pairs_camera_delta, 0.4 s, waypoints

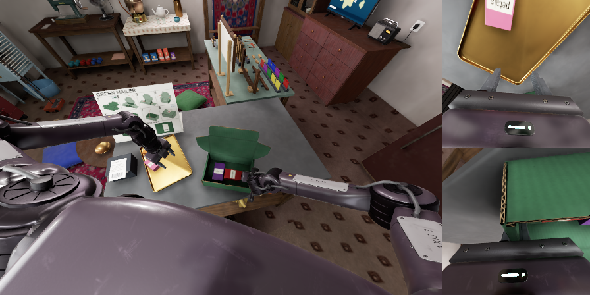R 161 138 785, 10 -1 100, -99 -14 10, 9. L -268 64 746, 16 52 84, 48 -78 39, 65. Base. Head 20 56. Camera 1538, 0 -56 -83

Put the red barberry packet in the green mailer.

R: position x=+0 y=+0 z=+1 rotation rx=+0.7 ry=+0.1 rz=+0.0 grip=-9 | L: position x=-104 y=-9 z=+16 rotation rx=+2.2 ry=+3.0 rz=+5.2 | base forward=+0 left=+0 turn_left=+0.0 | head pan=-0.1 tilt=+0.0
